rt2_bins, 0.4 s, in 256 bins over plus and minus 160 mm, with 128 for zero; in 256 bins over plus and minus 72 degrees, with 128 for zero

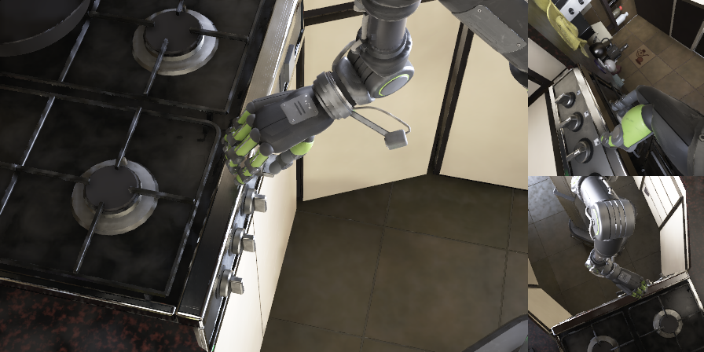R 349 -382 928, 43 -15 -89, 90 -4 44, 45, tips 16 18 114, 25 80 114, 6 79 114, -11 79 111, -28 82 98. Camera 653 193 1907, -26 -48 -84, -85 52 -3

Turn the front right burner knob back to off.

0 110 128 109 119 102 121 157 128 130 128 128 125 128 128 128 128 128 128 128 128 126 128
